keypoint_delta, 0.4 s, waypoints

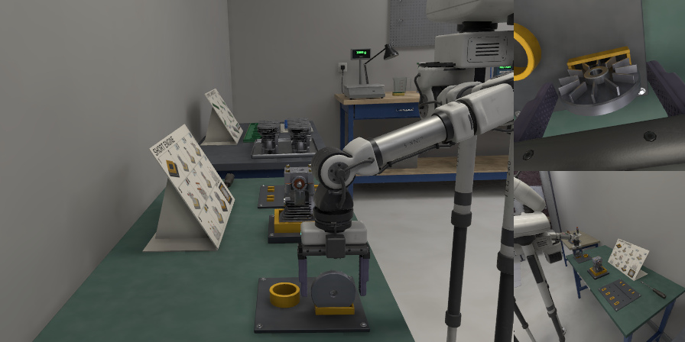R 121 415 790, 0 100 0, 100 0 -4, 94. Base. Camera 1290, -1 23 97, 100 4 0

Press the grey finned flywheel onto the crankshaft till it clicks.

R500508500500499500500500500 B500500500
